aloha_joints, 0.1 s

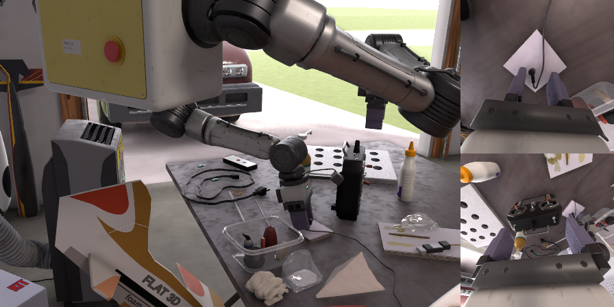R joints 53 43 -51 96 65 -103 -65, 543 -282 265, 0 0 -100, -96 -27 0, 94. L joints 42 -6 -90 75 39 -68 10, 353 -193 32, 7 -25 -97, -96 -27 0, 39. Torso joints 419. Base. Camera -584 -651 553, 77 56 -32, 59 -81 1
[0.727, -0.100, -1.570, 1.310, 0.689, -1.195, 0.180, 0.42, 0.925, 0.750, -0.896, 1.680, 1.128, -1.797, -1.127, 1.00, 0.419, 0.000, 0.000, 0.000]

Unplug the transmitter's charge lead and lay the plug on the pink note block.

[0.731, -0.098, -1.568, 1.320, 0.690, -1.204, 0.183, 0.42, 0.925, 0.750, -0.896, 1.679, 1.128, -1.797, -1.127, 1.00, 0.419, 0.000, 0.000, 0.000]
